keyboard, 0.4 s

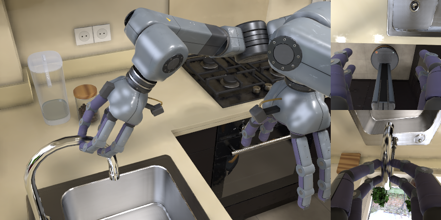R -162 491 595, -59 81 -5, 28 15 -95, 19, tips 22 -19 175, 22 19 174, -22 19 175, -22 -19 175. L 223 456 485, 0 100 0, -38 0 93, 151, tips 22 88 176, 22 -88 176, -22 -88 176, -22 88 176. Camera 826, 0 56 83, 100 0 0

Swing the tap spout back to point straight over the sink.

R> d9 r13 w1 z10 thumb 0 -8 1 index 0 9 1 middle 0 10 1 ring 0 -10 1
